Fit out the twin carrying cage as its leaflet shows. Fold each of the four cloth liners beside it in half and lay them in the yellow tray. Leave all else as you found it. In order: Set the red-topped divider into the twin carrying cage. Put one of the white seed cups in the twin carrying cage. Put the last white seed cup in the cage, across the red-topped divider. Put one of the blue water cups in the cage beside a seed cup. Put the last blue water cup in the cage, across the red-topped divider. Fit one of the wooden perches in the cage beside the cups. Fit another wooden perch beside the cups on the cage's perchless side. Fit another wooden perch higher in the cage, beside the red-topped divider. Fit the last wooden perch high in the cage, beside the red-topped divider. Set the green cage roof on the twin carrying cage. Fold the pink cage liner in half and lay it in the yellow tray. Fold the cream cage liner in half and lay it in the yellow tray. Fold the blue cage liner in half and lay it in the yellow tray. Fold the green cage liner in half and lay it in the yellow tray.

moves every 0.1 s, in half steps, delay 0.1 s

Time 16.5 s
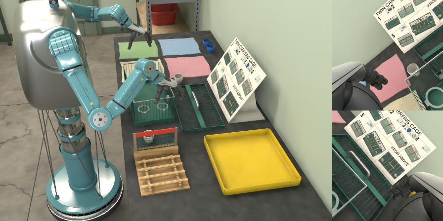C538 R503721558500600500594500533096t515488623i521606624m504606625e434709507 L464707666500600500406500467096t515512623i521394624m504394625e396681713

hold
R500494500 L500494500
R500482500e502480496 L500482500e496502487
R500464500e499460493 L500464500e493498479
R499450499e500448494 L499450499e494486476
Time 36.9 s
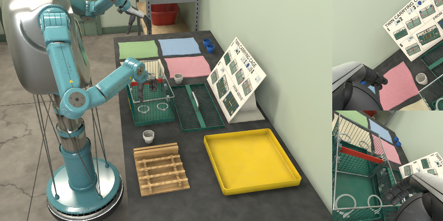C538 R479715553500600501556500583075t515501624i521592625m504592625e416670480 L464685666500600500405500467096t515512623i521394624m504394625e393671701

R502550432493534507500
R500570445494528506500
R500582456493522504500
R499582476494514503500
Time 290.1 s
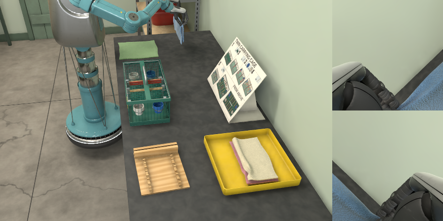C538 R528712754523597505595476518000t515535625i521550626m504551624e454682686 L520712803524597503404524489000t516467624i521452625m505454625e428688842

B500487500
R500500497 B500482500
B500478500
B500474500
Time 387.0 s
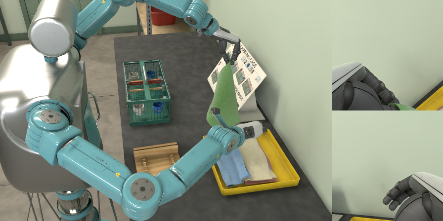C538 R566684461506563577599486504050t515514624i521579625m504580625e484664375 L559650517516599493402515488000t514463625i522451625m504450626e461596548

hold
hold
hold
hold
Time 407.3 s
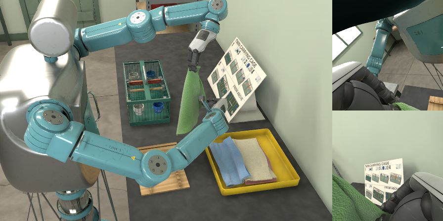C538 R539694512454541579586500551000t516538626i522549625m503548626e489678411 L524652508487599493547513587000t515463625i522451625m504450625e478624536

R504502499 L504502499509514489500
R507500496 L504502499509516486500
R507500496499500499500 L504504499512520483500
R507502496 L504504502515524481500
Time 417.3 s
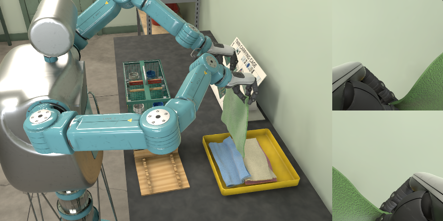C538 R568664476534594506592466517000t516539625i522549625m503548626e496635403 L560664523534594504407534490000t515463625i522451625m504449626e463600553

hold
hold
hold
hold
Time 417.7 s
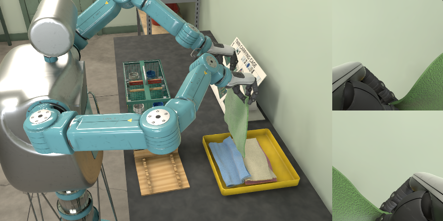C538 R568664476534594506592466517000t516539625i522549625m503548626e496635403 L561664523534594504407534490000t515463625i522451625m504449626e463600553

hold
hold
hold
hold
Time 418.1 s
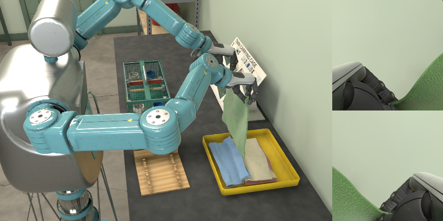C538 R568664476534594506592466517000t516539625i522549625m503548626e496635403 L561664523534594504407534490000t515463625i522451625m504449626e463600553

hold
hold
hold
hold
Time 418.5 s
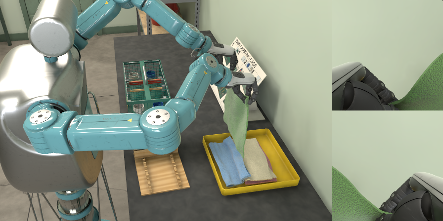C538 R568664476534594506592466517000t516539625i522549625m503548626e496635403 L561664523534594504407534490000t515463625i522451625m504449626e463600553

hold
hold
hold
L500498500
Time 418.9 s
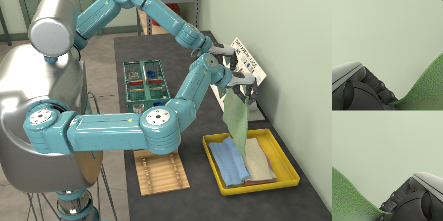C538 R568664476534594506592466517000t516539625i522549625m503548626e496635403 L561664523534594504407534490000t515463625i522451625m504449626e463600553

Re500502500 Le499504501
R500498500
Re503510500 Le496510501
Re503512500 Le496512501
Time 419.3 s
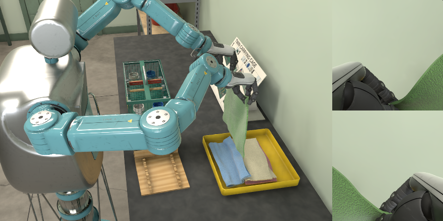C538 R568664476534594506592466517000t516539625i522549625m503548626e496636403 L561664523534594504407534490000t515463625i522451625m504449626e463601553

R499500499e503516500 L500500500e494516503
Re503514500 Le491514503
Re504518502 Le493520504
Re506520503 Le493522504
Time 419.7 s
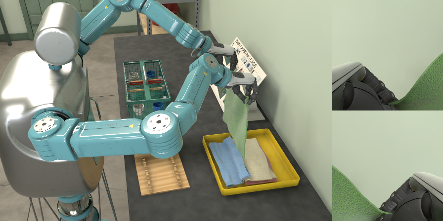C538 R568664475534594506592466517000t516539625i522549625m503548626e497639403 L561664523534594504407534490000t515463625i522451625m504449626e462603553

Re506520503 L500498500e493524504
R500498500e506520503 Le493526507
Re507520504 Le493526507
Re507522504 Le494526506
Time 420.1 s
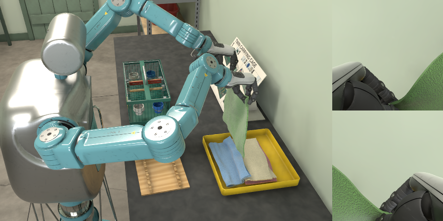C538 R568664475533594506592466517000t516539625i522549625m503548626e498643403 L561664522534594504407534490000t515463625i522451625m504449626e460609555

Re507522504 Le496528504
Re507522504 Le496530507
Re507522504 Le497530506
Re507522504 Le497530506
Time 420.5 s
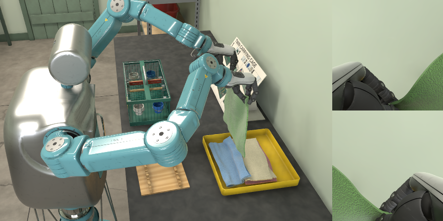C538 R568664475534594506592466517000t516539625i522549625m503548626e500649404 L561664523534594504407534490000t515463625i522451625m504449626e459616556

R500500500e507522507 Le497532506
Re507522507 Le500534506
Re506518506 L500502500e498528504
R500500500e504514504 Le500520503
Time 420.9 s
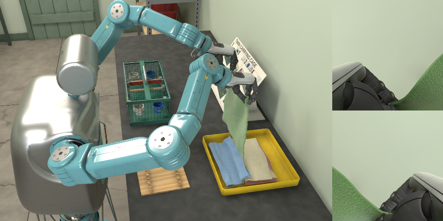C538 R568664475533594506592466517000t516539625i522549625m503548626e501652405 L561664523534594504407534490000t515463625i522451625m504449626e459621557

Re504510504 Le501516501
R500502500
Re503506503 Le501508501
R500502500
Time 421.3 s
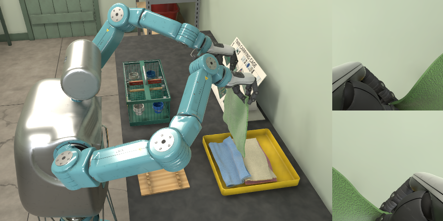C538 R568664475534594506592466517000t516539625i522549625m503548626e502655406 L560664522534594504407534490000t515463625i522451625m504449626e459625557

hold
L501502501
hold
hold
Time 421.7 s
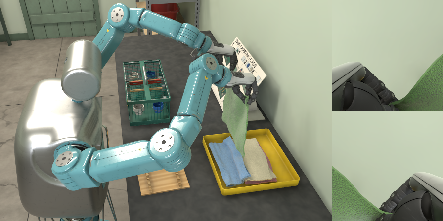C538 R568664476534594506592466517000t516539625i522549625m503548626e502655406 L560664523534594504407534490000t515463625i522451625m504449626e459625558

hold
hold
hold
hold
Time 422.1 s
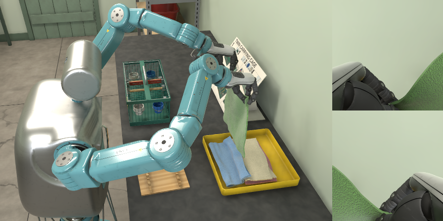C538 R568664476534594506592466517000t516539625i522549625m503548626e502655406 L561664523534594504407534490000t515463625i522451625m504449626e459625558

hold
hold
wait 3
R506508500 L506508500
R513518502 L511516503e514514506
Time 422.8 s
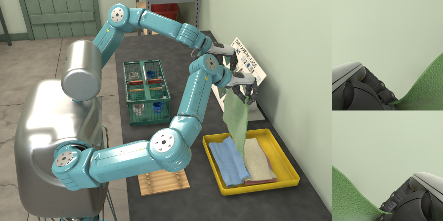C538 R568664476534594506592466517000t516539625i522549625m503548626e502655406 L561664523534594504407534490000t515463625i522451625m504449626e459625558

R523532503 L521530508e524526513
R530540505 L529540511500498497500e531534515
R532544505500500497500 L532544511e532538514
R531544504 L531546509e532540514
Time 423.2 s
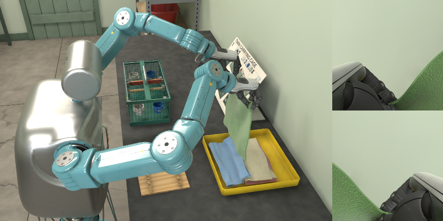C538 R573671476534594506592466517000t516539625i522549625m503548626e503658407 L565671524535594504407535489000t515463625i522451625m504449626e464630560

R531544504 L531544509e531540512
R530544502 L529544511500500497500
R525542503500500497500 L525542509
R521540502 L521540505e518528505
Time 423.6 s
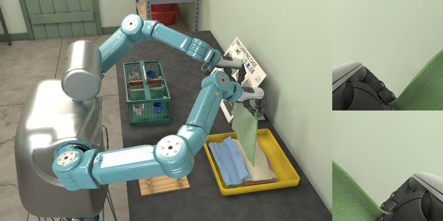C538 R580681477535594506592465517000t516539625i522549625m503548626e505665408 L572681526536593504407536489000t515463625i522451625m504449626e471639562

R514538500 L514538503e518532510
R510536502501500499500 L511536503500500497500e514526509
R508532500 L508532503e510518504
R507530499 L507530502
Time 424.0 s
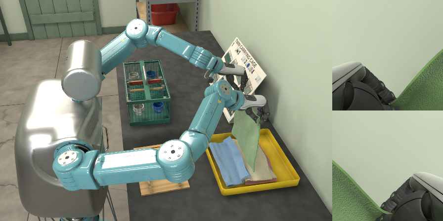C538 R582689478536593507592464517000t516539625i522549625m503548626e506669408 L575689527537593504408537489000t515463625i522451625m504449626e474644563

R506526500 L504528502
R504522502499500499500 L504522502
R503512500 L503512500
L500504500
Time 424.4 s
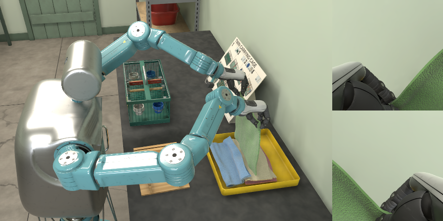C538 R583693478536593506591463517000t516539625i522549625m503548626e506671408 L576693527537593504408537489000t515463625i522451625m504449626e475646563

hold
hold
hold
hold
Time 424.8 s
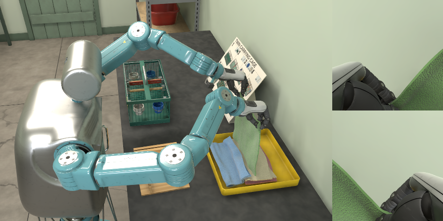C538 R583693478536593506591463517000t516539625i522549625m503548626e506671408 L576693527537593504408537489000t515463625i522451625m504449626e475646563

hold
hold
hold
hold
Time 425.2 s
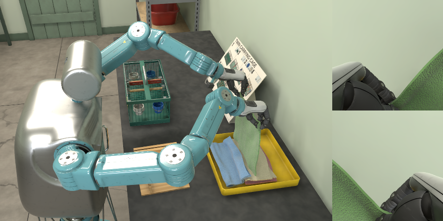C538 R583693478536593506591463517000t516539625i522549625m503548626e506671408 L576693527537593504408537489000t515463625i522451625m504449626e475646563

hold
hold
hold
hold
hold
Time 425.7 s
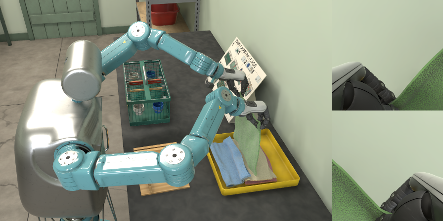C538 R583693478536593506591463517000t516539625i522549625m503548626e506671408 L576693527537593504408537489000t515463625i522451625m504449626e475646563

hold
R500506500 L501506501500500497500
R501512501501500499500 L503512500
R503516500 L503516500
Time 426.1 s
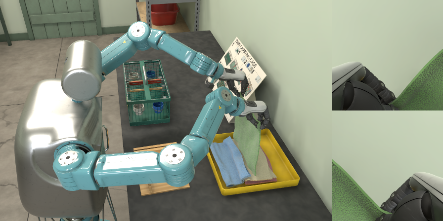C538 R583693478536593506591463517000t516539625i522549625m503548626e506672408 L576693527537593504408538489000t515463625i522451625m504449626e475647563

R504518499i496476487 L504516499
R507516499 L507516502
R511516500500500497500 L510516502501500499500
R514516503 L513516502
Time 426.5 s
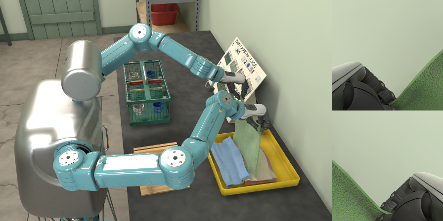C538 R584697478537593507591462517000t516539625i522549625m503548626e507674408 L577697527538592504408538489000t515463625i522451625m504449626e477649563

R514516503 L516514502500500497500
R516514502 L517514503
R517514503500500497500 L517514503
R517514503 L517516503500500497500
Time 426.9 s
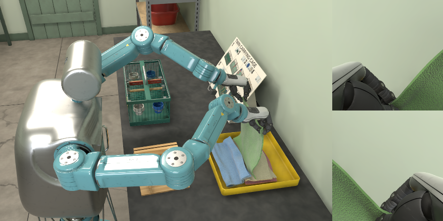C538 R588700478538592507591461517000t516539625i522549625m503548626e507676410 L580701528539592504409539489000t515463625i522451625m504449626e479652562

R518518502 L518518502e511524497
R518520502500500497500e501504510 L520520503e514532500
R520522503 L520520503500500497500
R520518503502500496500 L520520503
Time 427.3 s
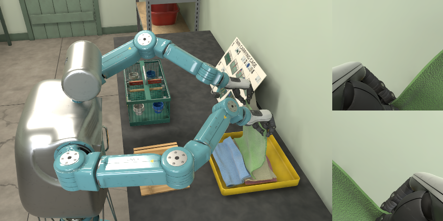C538 R592704479540591507590460517000t516539625i522549625m503548626e507677412 L584704528540591504409540489000t515463625i522451625m504449626e481657561

R520524503 L520524503500500497500
R521524502 L523524503
R520522503500500497500 L520522503500500497500
R517518503 L516518502
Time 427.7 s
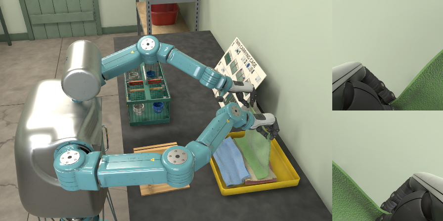C538 R596709480541591508589458517000t516539625i522549625m503548626e508681415 L589709529542591505410542489000t515463625i522451625m504449626e484662559

R514514500 L513514502
R508508500 L508508503501500499500
hold
L500500500
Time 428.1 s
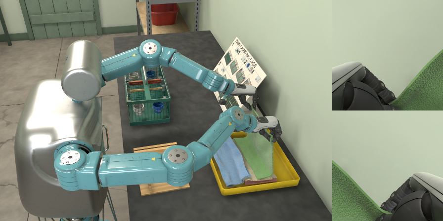C538 R598711480542590508589457517000t516539625i522549625m503548626e508682417 L591712530543590505410543490000t515463625i522451625m504449626e485664558

hold
hold
hold
hold
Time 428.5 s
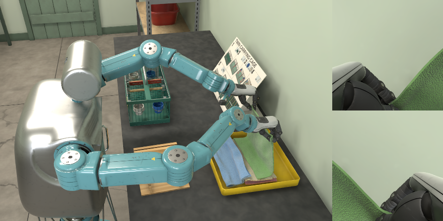C538 R598711480542590508589457517000t516539625i522549625m503548626e508682417 L591712529543590505410543490000t515463625i522451625m504449626e485664558

hold
hold
hold
hold
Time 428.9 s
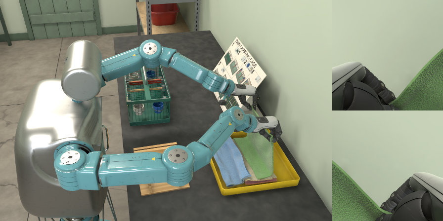C538 R598711480542590508589457517000t516539625i522549625m503548626e508682417 L591712529543590505410543490000t515463625i522451625m504449626e485664558

hold
hold
hold
R506506500501500499500 L507506502
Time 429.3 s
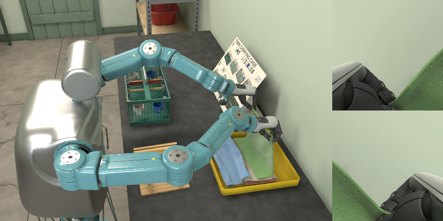C538 R598711480542590508589457517000t516539625i522549625m503548626e508682417 L591712529543590505410543490000t515463625i522451625m504449626e485664558

R513514502500500497500 L513514502
R520522503500500494500 L518520502500500497500
R523522503500500494500 L520524503
R523522503500500494500 L521524505500500497500
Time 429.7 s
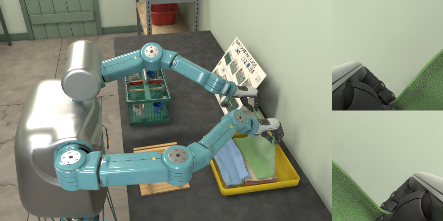C538 R601714480544589508588455517000t516539625i522549625m503548626e508684419 L594715530544590505411544490000t514463625i522451625m504449626e486666556

R521524502502500493500 L523524503500500497500e510540488
R521524502502500493500 L523524503
R523524503503500494500 L521526505500500497500
R521524505500500494500 L520524503
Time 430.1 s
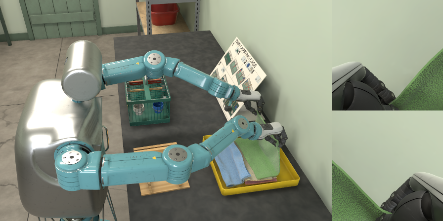C538 R606719481548587509586451516000t516539625i522549625m503548626e507687424 L599720531545589505411545490000t514463625i522451625m504449626e488673553

R520526503500500494500 L518528502
R520526503502500493500 L518528502501498499500
R518528502 L516528502
R514526503502500496500 L510528502500500497500
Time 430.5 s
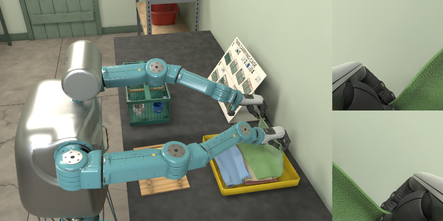C538 R611726482551585510584448516000t516539625i522549625m503548626e505691434 L603726531546589506412546489000t514463625i522451625m504449626e490681546

R508528503500500494500 L504528502
R503528500 L499528501
R497528497 L493528498
R493528498 L490526498
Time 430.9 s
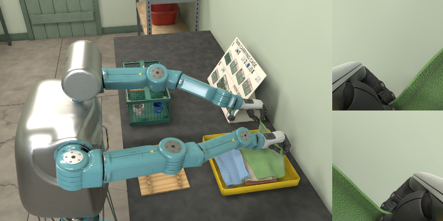C538 R612730482553584510583446516000t515539625i522549625m503548626e503694439 L603731531547588505412547489000t514463625i522451625m504449626e490685545

R490528498 L487526498
R486526497500500503500 L483526497
R483526497 L480524497500500503500
R480524497500500503500 L479524498
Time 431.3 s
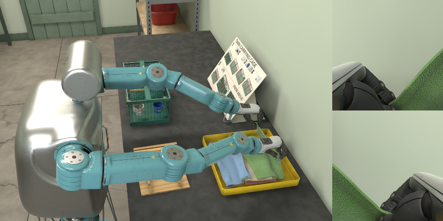C538 R609736482552585510583447516000t516539625i522549625m503548626e504697434 L600737531547588505412547489000t514463625i522451625m504449626e490686548

R479524498498500504500e505504468 L479522498
R477522497500500506500e505502470 L477522497500500503500
R479520495 L477520497
R477518497500500503500 L476518498500500503500
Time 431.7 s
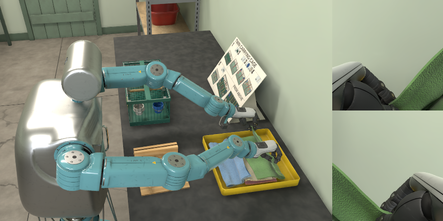C538 R604741481550586510585449516000t516539625i522549625m503548626e505699426 L595742530545589505411545489000t514463625i522451625m504449626e489686553

R477518497498500504500 L477516497
R480514497498500504500 L480512497
R483512497 L483510497
R490506498500500503500 L490506498
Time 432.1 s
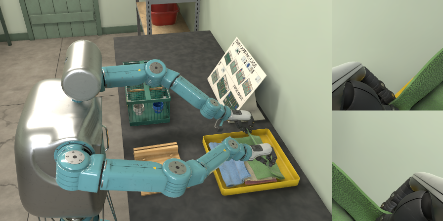C538 R600745480548587509586451516000t516539625i522549625m503548626e505700421 L590745529544590505411545489000t514463625i522451625m504449626e488686557

R497502500
hold
L500500500
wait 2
R497504500 L496504501500500503500
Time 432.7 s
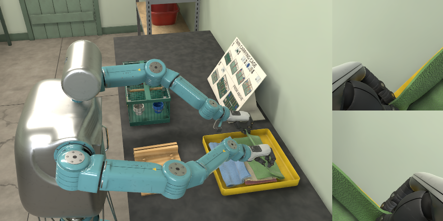C538 R600745480547588509586452516000t516539625i522549625m503548626e505700421 L590745529544590505411544489000t514463625i522451625m504449626e488686557

R493508498500500503500 L492508500
R489512497 L489512500500500503500
R489512497498500504500 L487512498
R487512498498500504500 L487512498500500503500
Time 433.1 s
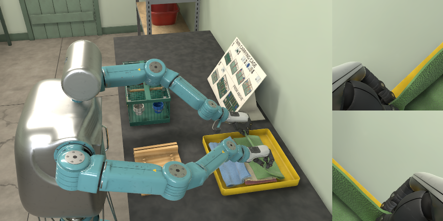C538 R598747480545589509587454516000t516539625i522549625m503548626e505701419 L588747529542590505410543489000t515463625i522451625m504449626e487686558

R489510497498500504500 L487512498
R490510498 L487512498500500503500
R492510500500500503500 L490508498
R494506500 L494504500
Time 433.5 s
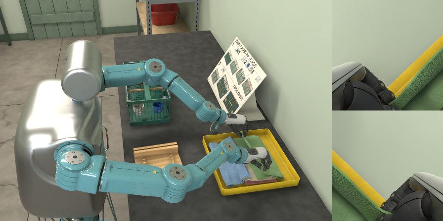C538 R595749479543590508588456517000t516539625i522549625m503548626e505702418 L585749529541591505410541489000t515463625i522451625m504449626e487686559

hold
hold
Lt505462481m501512493
Rt503526488i498486493m502496496 Lt504473488i497514493m500505496
Rt501503496i499507500m500512500 Lt502496496i499495499m500491499
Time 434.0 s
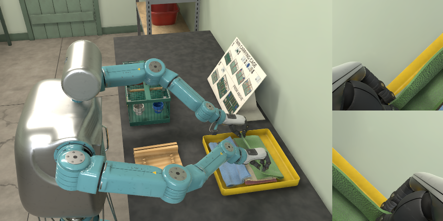C538 R595750479543590508588456517000t515539625i520550625m503548626e505702418 L585750529541591505409541489000t515462625i523451625m503451625e487686559

Rt500485499i501518500m500519500 Lt500513499i499482500m500485500
Rt501482500i503519501m501517500 Lt500517500i497480500m501480501
Rt501483500i502517499m502515499 Lt500517501i498481500m501484501
Rt500493500i500507500m501507500 Lt500507501i499492500m501492501
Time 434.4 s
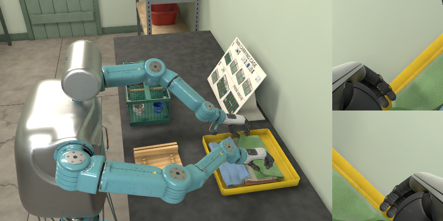C538 R595750479543590508588456517029t515524624i521569626m504568625e505702418 L585750529541591505409541489030t515476624i521431625m504431625e487686559

Rt500499500i500501499m500502500 Lt500501500i500499500m500499500
Ri500499500 Li500502500m500501500
Ri500499500
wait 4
L499500499
R494496500 L496496498499500501500
